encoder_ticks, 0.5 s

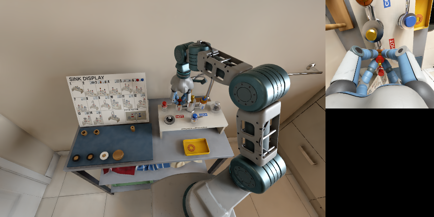R joints 65 -89 22 84 0 74 -98, 512 23 192, 0 0 -100, -53 85 0, 18, tips 0 -18 156, 19 0 157, 0 19 157, -18 0 157. Torso joints 578. Base. Head -5 50. Camera 17 156 725, 64 -6 -77, -9 -100 0
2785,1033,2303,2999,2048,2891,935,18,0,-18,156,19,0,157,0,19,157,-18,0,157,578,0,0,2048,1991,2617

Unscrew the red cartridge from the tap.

2771,1044,2291,3014,2053,2884,565,3,0,4,143,-15,0,134,0,-14,134,17,0,133,578,0,0,2048,1991,2617
